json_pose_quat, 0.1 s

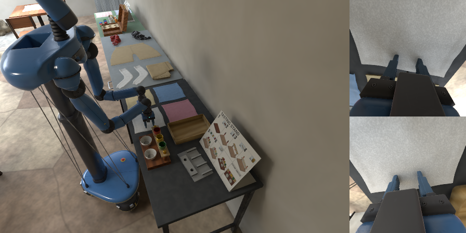R 413 30 837, 0 0 -100, 97 23 0, 50. L 374 197 836, 0 0 -100, -97 -23 0, 49. Base. Camera 516 -1163 2015, 6 73 -68, 99 -11 -3
{"right": {"position": [0.413, 0.030, 0.837], "rotation": [0.001, -0.622, -0.783, 0.002], "gripper": 0.050}, "left": {"position": [0.374, 0.197, 0.836], "rotation": [0.001, -0.784, 0.620, 0.001], "gripper": 0.049}, "base": [0.000, 0.000, 0.000]}

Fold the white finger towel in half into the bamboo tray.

{"right": {"position": [0.413, 0.030, 0.832]}, "left": {"position": [0.374, 0.196, 0.832]}}
